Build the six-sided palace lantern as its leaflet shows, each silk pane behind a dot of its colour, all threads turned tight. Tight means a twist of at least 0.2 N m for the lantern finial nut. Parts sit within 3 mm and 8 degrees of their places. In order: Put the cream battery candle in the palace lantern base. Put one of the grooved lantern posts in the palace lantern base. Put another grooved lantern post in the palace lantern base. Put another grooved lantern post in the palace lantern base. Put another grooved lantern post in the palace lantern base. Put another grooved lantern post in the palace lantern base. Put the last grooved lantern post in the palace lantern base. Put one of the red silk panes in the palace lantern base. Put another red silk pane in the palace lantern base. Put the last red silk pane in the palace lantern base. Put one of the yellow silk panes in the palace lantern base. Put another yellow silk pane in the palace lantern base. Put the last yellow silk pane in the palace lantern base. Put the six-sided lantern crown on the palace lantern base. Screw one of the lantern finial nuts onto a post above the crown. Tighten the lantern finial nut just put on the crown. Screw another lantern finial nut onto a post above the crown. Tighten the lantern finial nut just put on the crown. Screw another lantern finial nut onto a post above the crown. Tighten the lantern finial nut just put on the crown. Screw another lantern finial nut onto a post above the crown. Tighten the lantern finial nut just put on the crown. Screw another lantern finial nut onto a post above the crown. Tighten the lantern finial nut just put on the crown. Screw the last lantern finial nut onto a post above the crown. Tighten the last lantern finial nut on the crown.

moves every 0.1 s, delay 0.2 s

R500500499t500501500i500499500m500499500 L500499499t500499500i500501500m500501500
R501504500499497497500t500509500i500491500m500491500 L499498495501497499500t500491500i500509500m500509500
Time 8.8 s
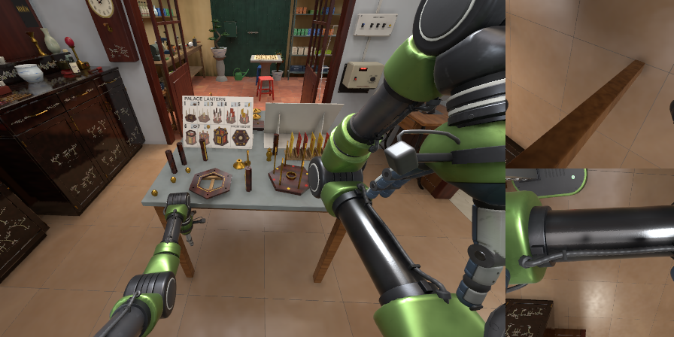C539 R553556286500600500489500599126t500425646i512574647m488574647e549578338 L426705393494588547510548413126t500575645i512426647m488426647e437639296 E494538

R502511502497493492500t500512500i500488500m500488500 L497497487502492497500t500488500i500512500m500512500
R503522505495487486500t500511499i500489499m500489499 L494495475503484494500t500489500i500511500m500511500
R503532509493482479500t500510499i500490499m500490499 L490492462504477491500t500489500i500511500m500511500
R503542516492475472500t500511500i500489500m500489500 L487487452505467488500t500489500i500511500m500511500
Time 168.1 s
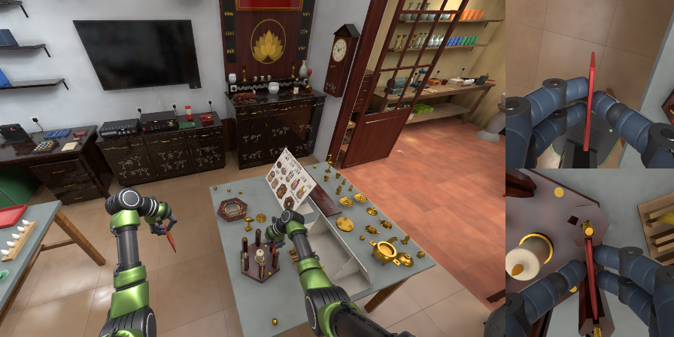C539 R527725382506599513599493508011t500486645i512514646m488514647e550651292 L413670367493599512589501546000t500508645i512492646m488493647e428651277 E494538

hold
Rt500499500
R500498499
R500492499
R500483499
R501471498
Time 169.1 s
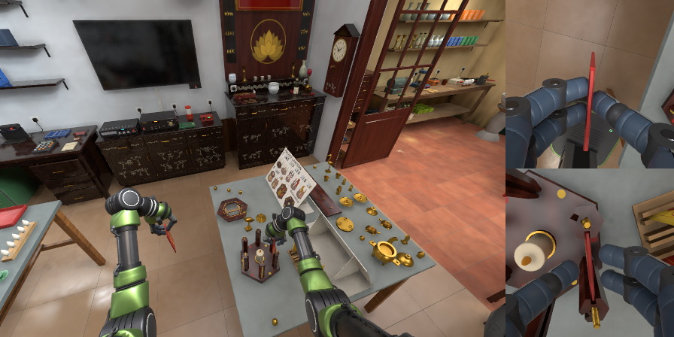C539 R527716382506599513599493508016t500483645i512516647m488516647e550652290 L413670366493599512589501546000t500508645i512492646m488493647e428651277 E494538

R536491493499532501500
R539500493500535501500
R540504493501536500500
R541505492501537500500
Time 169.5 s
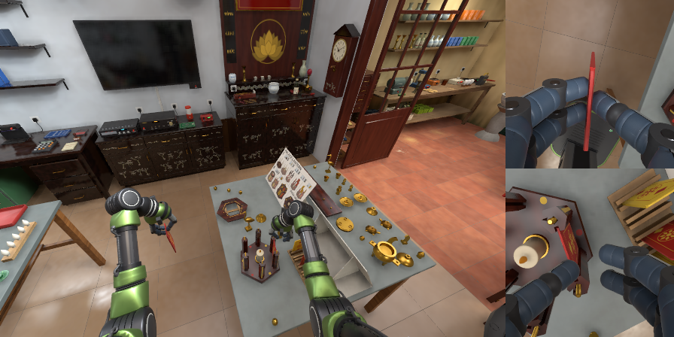C539 R536707381508599510598494482016t500483645i512516647m488516647e552655286 L413670367493599512589501546000t500508645i512492646m488493647e428651277 E494538

R540505492502537500500
R541505492503537500500
R541505492503537500500
R540506492503536500500
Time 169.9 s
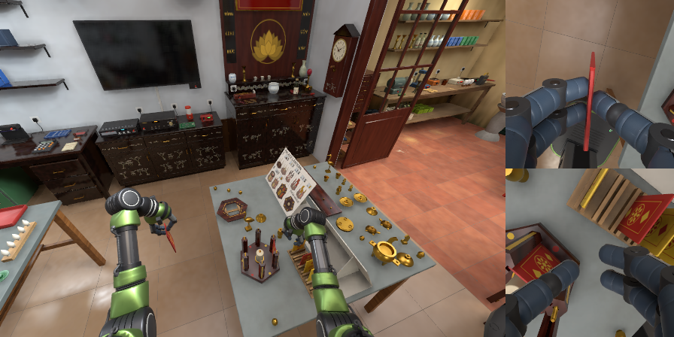C539 R551709378511599506578495437016t500483645i512516647m488516647e556659277 L413670367493599512589501546000t500508645i512492646m488493647e428651278 E494538

R538507492503534500500
R531513493503527500500
R521518495502518500500
R511518497501509500500
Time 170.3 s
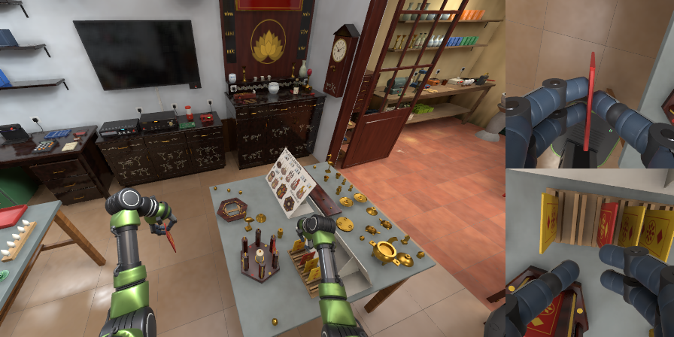C539 R565711376513599504544498410016t500483645i512516647m488516647e557660272 L413670367493599512589501546000t500508645i512492646m488493647e428651278 E494538

hold
hold
hold
hold
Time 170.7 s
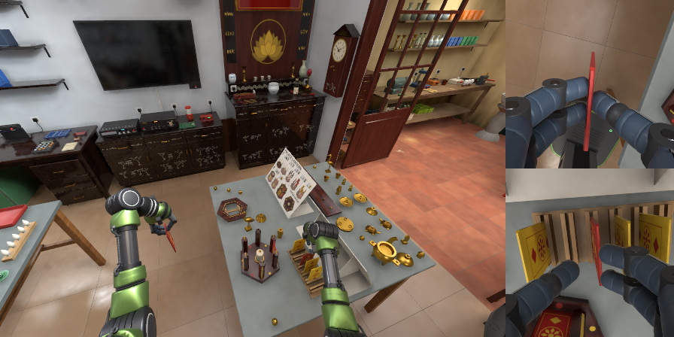C539 R569717375513599503533499406016t500483645i512516647m488516647e557661271 L413670367493599512589501546000t500508645i512492646m488493647e428651278 E494538

R500492498501500499500
R499484498
R499475499500500499500
R500470499
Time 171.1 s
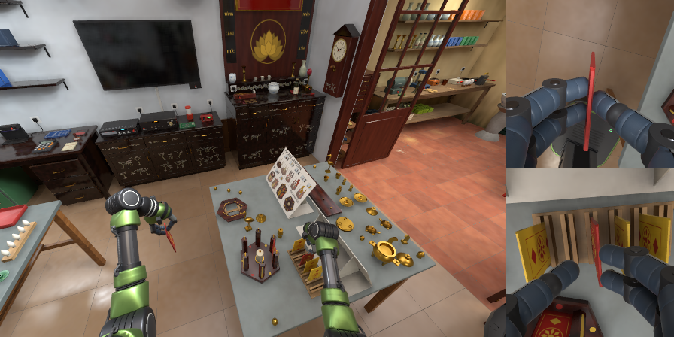C539 R569716375514599504533499406016t500483645i512516647m488516647e557661270 L413670367493599512589501546000t500508645i512492646m488493647e428651278 E494538

R501472500
R501479499500500501500
R501488499
hold
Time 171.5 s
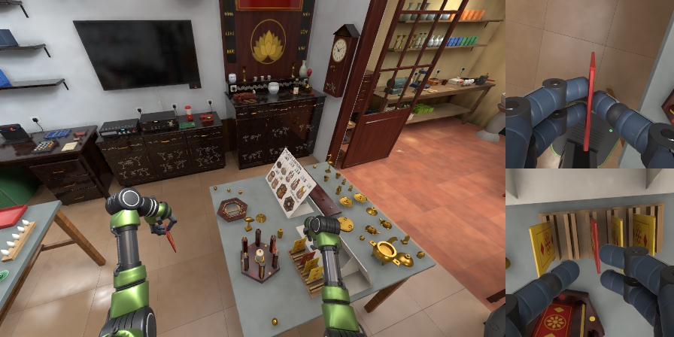C539 R569706375514599504534499406016t500483645i512516647m488516647e557661271 L413670367493599512589501546000t500508645i512492646m488493647e428651278 E494538

hold
hold
R500499499
B501505494
B503513484
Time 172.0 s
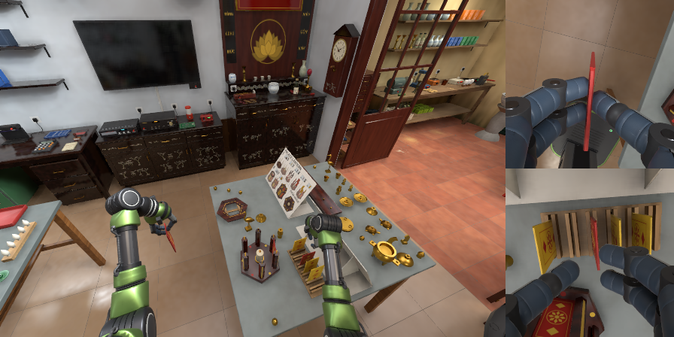C539 R569704375513599504534499406016t500483645i512516647m488516647e557660271 L413670367493599512589501546000t500508645i512492646m488493647e428651278 E494538

B505523472
B507532461
B509541450
B512548441
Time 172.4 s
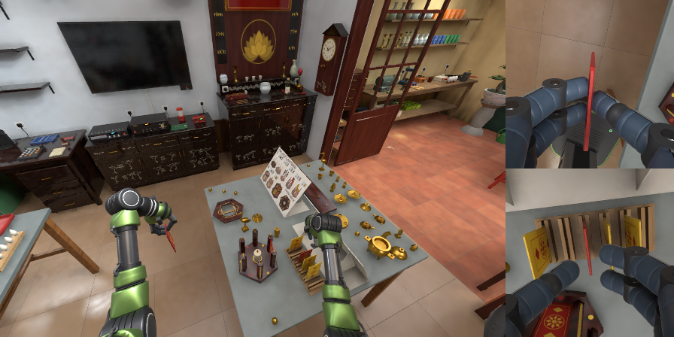C538 R568705376513599504534499406016t500483645i512516647m488516647e556660272 L412670367493599512589501546000t500508645i512492646m488493647e427651277 E494538

B514554434
B515558428
B516561423
B517563420
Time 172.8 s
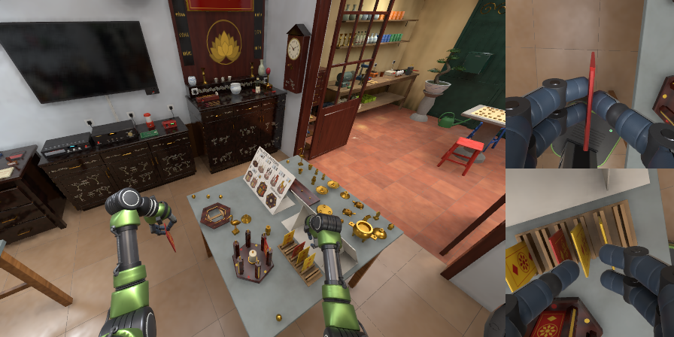C538 R569704376513599504534499406016t500483645i512516647m488516647e559660273 L413670367493599512589501546000t500508645i512492646m488493647e429651276 E494538

B517563420
B517562422
B516560425
B515556430
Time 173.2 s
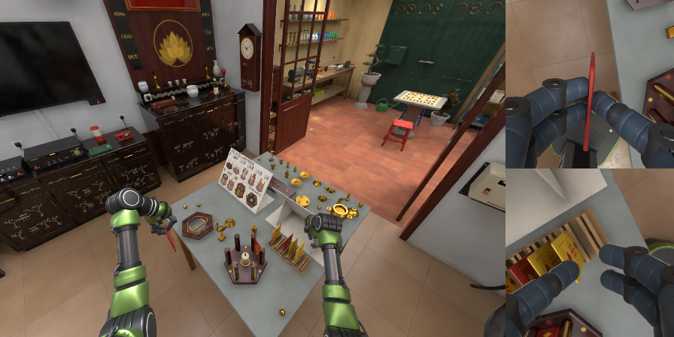C538 R569704376513599504534499406016t500483645i512516647m488516647e559660273 L413670367493599512589501546000t500508645i512492646m488493647e430651276 E494538

B513551437
B511544445
B508537454
B506528465
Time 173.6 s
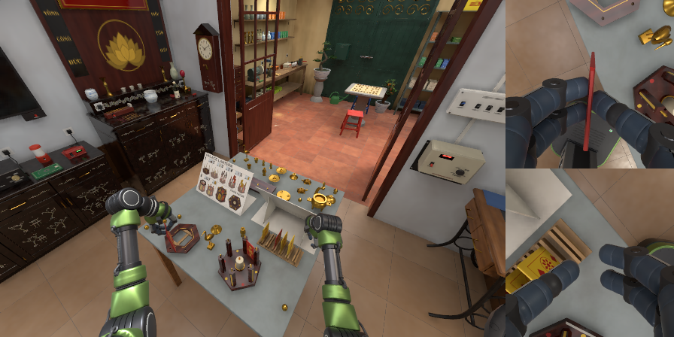C539 R570704375514599504534499406016t500483645i512516647m488516647e559660271 L414670367493599512589500546000t500508645i512492646m488493647e429651278 E494538

B504519477
B502509489
B502505494
B504510489
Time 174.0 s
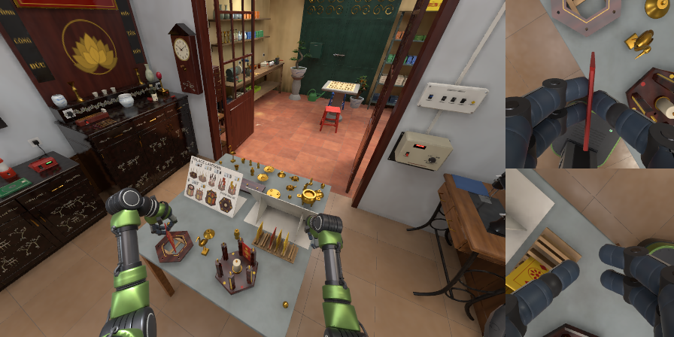C539 R570704375514599504534499406016t500483645i512516647m488516647e559660271 L414670367493599512589501546000t500508645i512492646m488493647e429651278 E494538

B508521478
B512531468
B516540460
B519548452
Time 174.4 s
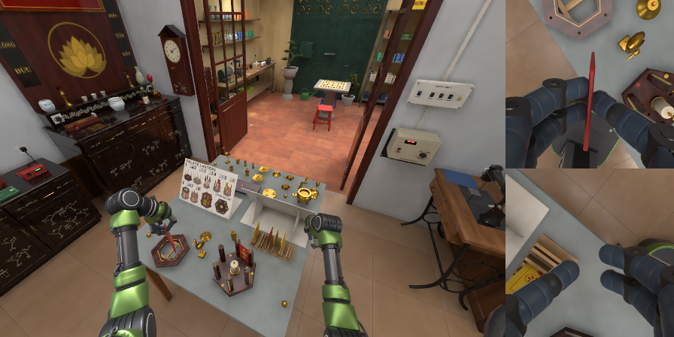C538 R567705376513599504534500406016t500483645i512516647m488516647e554660272 L412669367492599512589501546000t500508645i512492646m488493647e425651278 E494538

B522555445
B524559440
B526561436
B527562434
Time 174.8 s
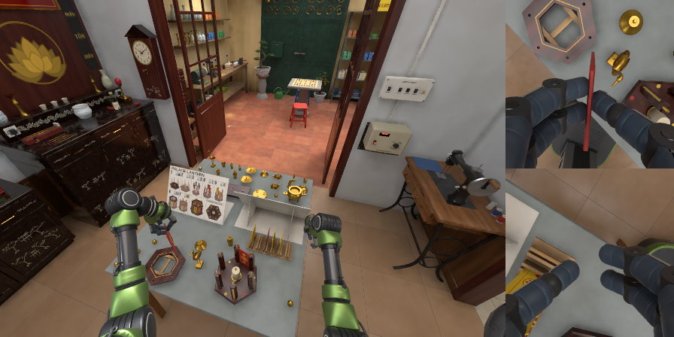C538 R569704376513599504534499406016t500483645i512516647m488516647e558660272 L413670367493599512589500546000t500508645i512492646m488493647e428651278 E494538

B527562435
B525561437
B524557440
B522552445
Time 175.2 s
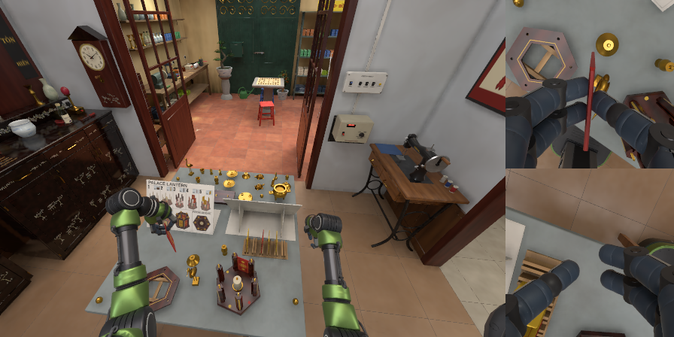C538 R569704376513599504534499406016t500483645i512516647m488516647e560660272 L413670367493599512589501546000t500508645i512492646m488493647e430651276 E494538

B519546453
B515539461
B511530469
B508520479
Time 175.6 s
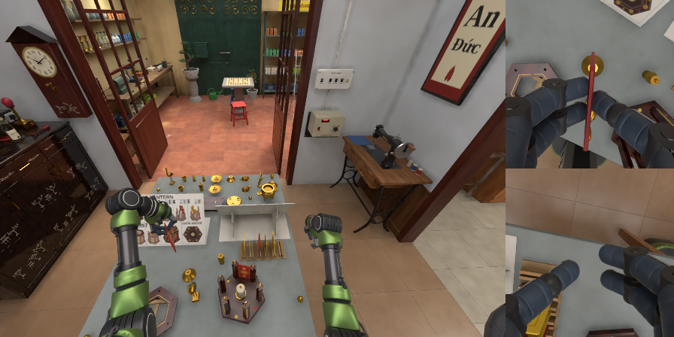C539 R570704375514599504534499406016t500483645i512516647m488516647e560660271 L414670367493599512589500546000t500508645i512492646m488493647e431651276 E494538

B504509490
hold
hold
hold
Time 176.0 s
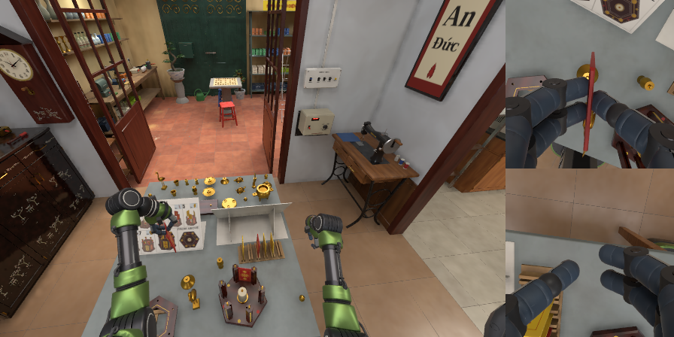C539 R570704375514599504534499406016t500483645i512516647m488516647e559660271 L414670366493599512589501546000t500508645i512492646m488493647e429651277 E494538

hold
hold
L508502493
L521502485500501501500
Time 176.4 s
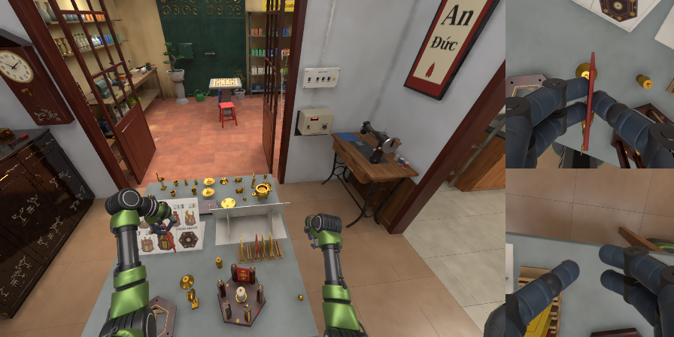C538 R569704375513599504534499406016t500483645i512516647m488516647e557660271 L413670367493599512589501546000t500508645i512492646m488493647e427651278 E494538

L538504474499502501500
L550504466499502502500
L558506461499502502500
L561507459499502502500
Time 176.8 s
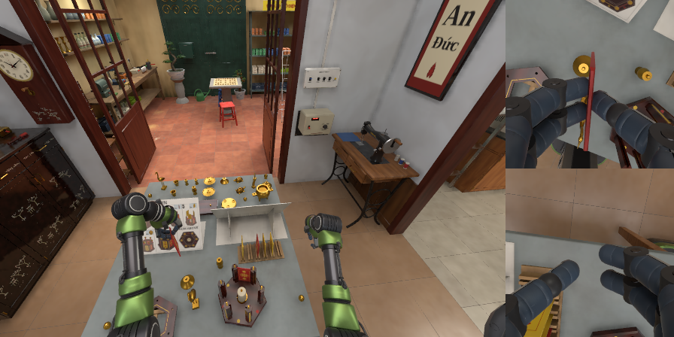C539 R569704375513599504534499406016t500483645i512516647m488516647e558660271 L422671361492599512589502545000t500508645i512492646m488493647e432654273 E494538

L561508459499502501500
L561508459499503501500
L560508459498503501500
L560509459499503501500
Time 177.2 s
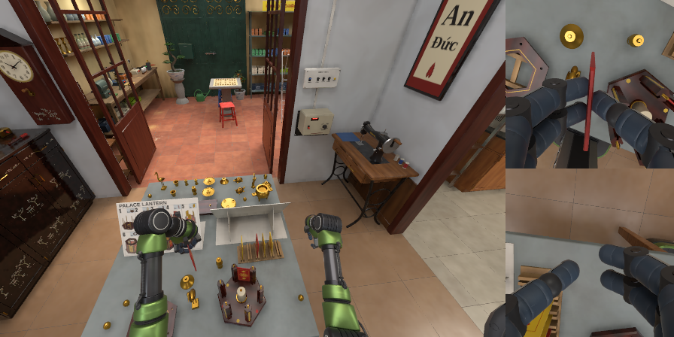C538 R569704375513599504534499406016t500483645i512516647m488516647e557660271 L442674348490599511590504543000t500508645i512492646m488493647e440660261 E494538

L556513461499503501500
L550518465
L534522475499502500500
L518523486
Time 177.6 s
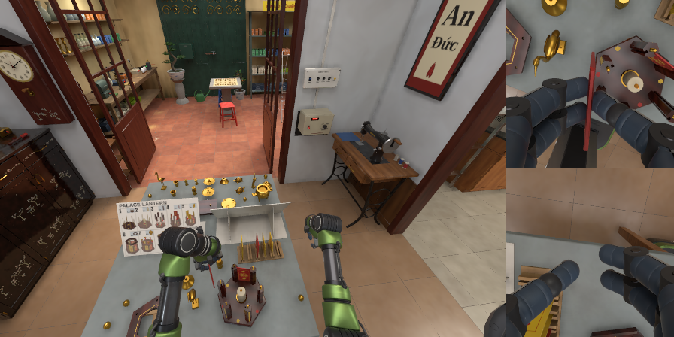C538 R569704376513599504534499406016t500483645i512516647m488516647e557660272 L465679333488599510592507539000t500508645i512492646m488493647e446664245 E494538

L506517495
hold
L499502499500500499500
hold
